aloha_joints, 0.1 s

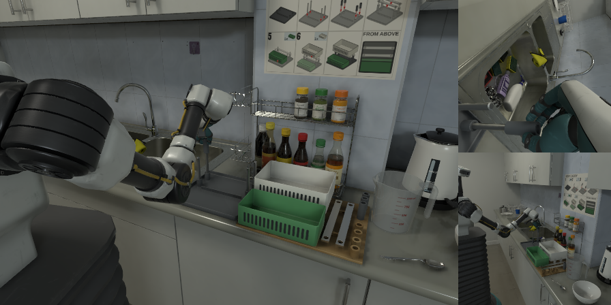R joints 47 0 79 31 -84 -78, 677 -151 1015, 53 -9 -84, 24 97 5, 14, tips 15 32 124, 21 60 126, 4 61 125, -12 54 122, -28 56 109. Torso joints 379. Base. Camera -266 -457 1376, 90 21 -38, 22 -98 -1
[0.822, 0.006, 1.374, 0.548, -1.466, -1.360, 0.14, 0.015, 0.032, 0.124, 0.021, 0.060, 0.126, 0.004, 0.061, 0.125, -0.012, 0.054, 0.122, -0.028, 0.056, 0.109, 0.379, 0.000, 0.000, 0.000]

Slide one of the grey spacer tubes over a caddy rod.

[0.817, 0.006, 1.364, 0.549, -1.454, -1.368, 0.00, 0.015, 0.042, 0.121, 0.021, 0.052, 0.123, 0.004, 0.056, 0.123, -0.012, 0.054, 0.122, -0.028, 0.056, 0.109, 0.379, 0.000, 0.000, 0.000]
